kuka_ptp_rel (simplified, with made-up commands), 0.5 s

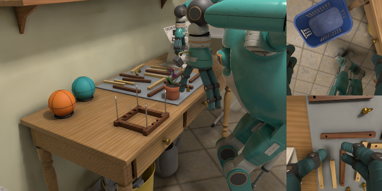R joints 82 121 -62 132 106 -74 -30, 335 -397 152, -1 0 -100, 43 90 -1, 24, tips 0 -21 145, 12 19 146, -12 19 146. L joints 121 128 -85 131 -71 92 -27, 311 424 218, 0 -1 -100, 56 -83 1, 126, tips 0 75 145, 12 -74 147, -12 -74 147. Torso joints 396. Base. Camera 381 1121 514, 12 -91 -39, -99 -11 -5

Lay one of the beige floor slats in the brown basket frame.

R: PTP_REL {A1 -0.04, A2 0.22, A3 -0.16, A4 -0.02, A5 0.05, A6 0.21, A7 -0.28}
R: GRIP(23.9)
L: PTP_REL {A1 0.07, A2 0.00, A3 0.15, A4 0.20, A5 0.06, A6 0.10, A7 0.24}
SET_base({forward 55.2, left 53.1, turn_left 1.97})
